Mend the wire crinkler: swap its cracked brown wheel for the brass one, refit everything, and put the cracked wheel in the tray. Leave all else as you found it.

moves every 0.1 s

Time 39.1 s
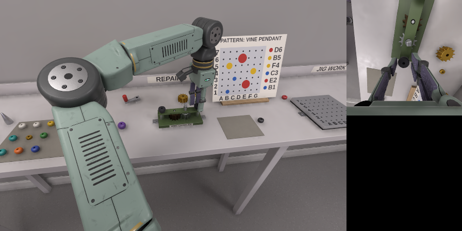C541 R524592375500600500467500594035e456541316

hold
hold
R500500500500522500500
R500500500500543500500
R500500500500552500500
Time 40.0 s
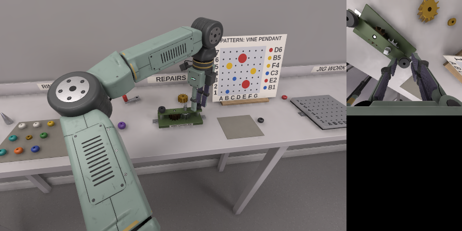C541 R524592375500600500574500567035e455549319

R500500500500554500500
R500500500500553500500
R500500500500553500500e500500500
R500500500500554500500
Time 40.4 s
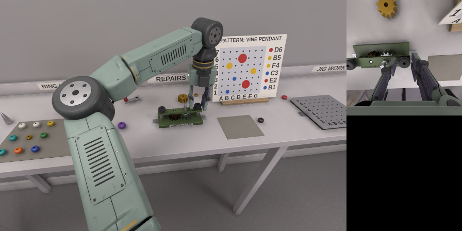C541 R524592375500600500600500496035e455552321

R500499500500554500500
R500500500500553500500e500498499
R500500501500554500500e501493498
R500500500500554500500
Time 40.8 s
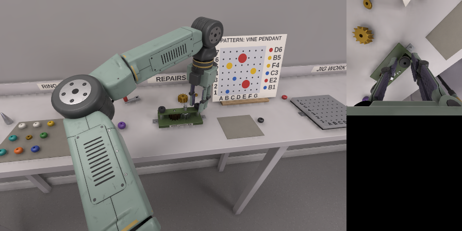C541 R524591375500600500569500428035e455551321

R500500500500554500500
R500501500500554500500e499499499
R500500500500554500500
R500499500500554500500
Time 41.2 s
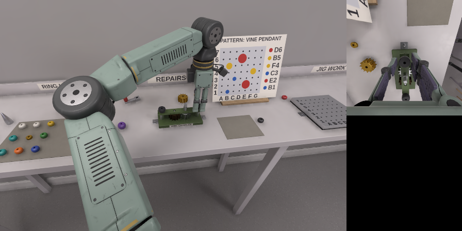C541 R524592375500600500499500400035e455552321

R500500500500554500500e500500500
R500501500500553500500e499494497
R500500500500553500500
R500500500500554500500e500504501
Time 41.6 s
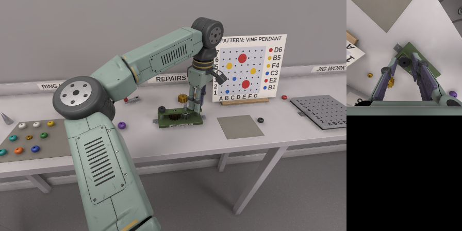C541 R524592375500600500437500423035e455552321

R500500500500554500500e500497499
R500500500500553500500
R500499500500550500500
R500501500500532500500
